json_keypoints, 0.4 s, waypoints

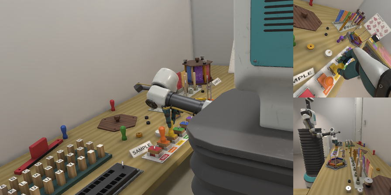R 461 -347 84, 1 1 -100, 34 -94 0, 14, tips 15 31 124, 24 60 126, 6 60 125, -10 43 56, -22 42 51. Base. Camera -100 547 546, 56 -76 -32, -82 -56 -10
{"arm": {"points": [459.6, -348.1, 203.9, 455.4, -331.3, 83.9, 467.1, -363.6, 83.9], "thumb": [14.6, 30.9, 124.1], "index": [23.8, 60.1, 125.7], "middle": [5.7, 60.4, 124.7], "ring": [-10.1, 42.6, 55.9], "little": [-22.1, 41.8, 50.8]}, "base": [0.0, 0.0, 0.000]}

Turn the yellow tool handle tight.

{"arm": {"points": [460.5, -346.8, 199.5, 463.1, -336.5, 79.5, 457.1, -356.1, 79.5], "thumb": [19.4, 56.2, 115.0], "index": [21.0, 45.2, 119.9], "middle": [5.3, 49.5, 120.4], "ring": [-10.6, 42.1, 56.6], "little": [-21.4, 41.8, 51.6]}, "base": [0.1, 0.0, 0.000]}
